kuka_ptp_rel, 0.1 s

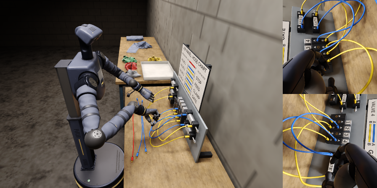R joints 34 69 -54 132 23 -54 -2, 494 -261 229, 56 -40 -72, 53 84 -5, 11, tips 18 29 107, 17 65 108, 6 43 74, -10 40 66, -21 39 60. L joints 33 36 -62 122 4 -67 -1, 506 84 175, 60 31 -74, -48 88 -2, 10, tips 17 -29 107, 17 -65 108, 6 -44 74, -10 -40 66, -21 -39 59. Torso joints 784. Base. Camera 320 -1067 989, 7 84 -54, 100 -7 1

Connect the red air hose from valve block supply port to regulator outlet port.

R: PTP_REL {A1 -2.98, A2 0.05, A3 -0.06, A4 1.38, A5 -4.70, A6 -3.19, A7 5.11}
R: GRIP(10.3)
L: PTP_REL {A1 -2.48, A2 0.79, A3 0.26, A4 1.58, A5 -3.54, A6 -2.77, A7 3.17}
L: GRIP(10.6)
